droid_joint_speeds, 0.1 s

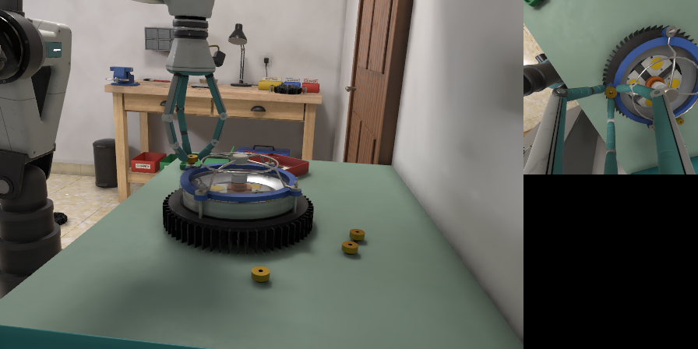R joints 122 54 -95 136 111 -90 139, 440 -160 106, 0 0 -100, 54 -84 0, 24, tips 0 -18 198, 16 10 199, -16 10 199. Torso joints 254. Base. Camera 612 -910 294, -5 96 -28, 100 7 4

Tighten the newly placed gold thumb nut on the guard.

[-0.04, 0.01, 0.15, -0.03, 0.05, -0.09, -2.03, 0.87, 0.000, 0.000, 0.000, 0.000, 0.000, 0.000, 0.000, 0.000, 0.000, -0.014, 0.000, 0.000, 0.00]
